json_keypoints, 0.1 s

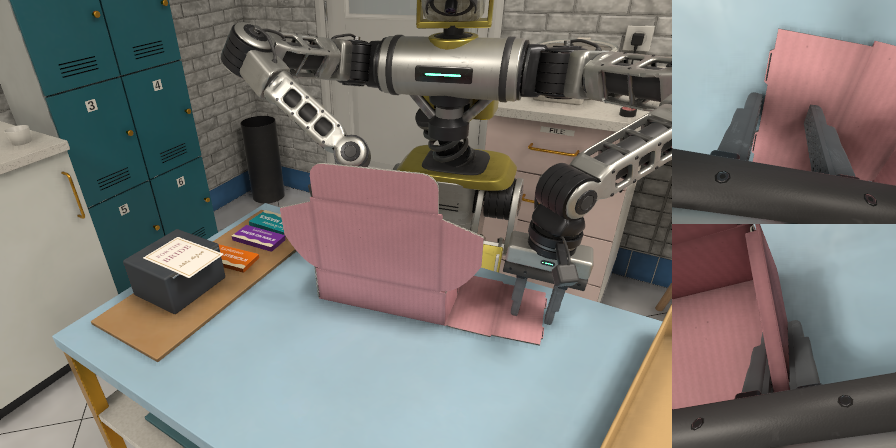R 490 -85 19, 55 3 -83, 3 -100 -1, 9. L 477 246 14, 0 -7 -100, 2 -100 7, 39. Base. Camera 1130 249 534, -77 -39 -50, -42 91 -6
{"right": {"points": [423.4, -88.7, 118.4, 489.5, -70.9, 18.8, 490.4, -99.9, 18.4]}, "left": {"points": [476.4, 255.4, 133.9, 477.4, 217.2, 16.4, 476.0, 275.6, 12.0]}, "base": [0.0, 0.0, 0.000]}

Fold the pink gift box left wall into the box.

{"right": {"points": [421.6, -91.8, 104.9, 490.0, -75.9, 6.7, 490.9, -102.1, 6.5]}, "left": {"points": [477.3, 248.5, 132.8, 478.3, 210.2, 15.4, 477.0, 268.4, 10.9]}, "base": [-0.1, 0.0, 0.000]}
